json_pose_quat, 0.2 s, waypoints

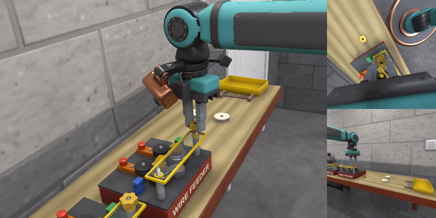R 409 -73 1017, 0 0 -100, -92 40 0, 26. Camera 177 509 1350, 43 -80 -42, -90 -43 -9
{"arm": {"position": [0.409, -0.073, 1.017], "rotation": [0.001, -0.548, 0.836, -0.001], "gripper": 0.026}}

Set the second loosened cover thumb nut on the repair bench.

{"arm": {"position": [0.453, -0.118, 1.037], "rotation": [0.003, -0.422, 0.907, -0.002], "gripper": 0.000}}
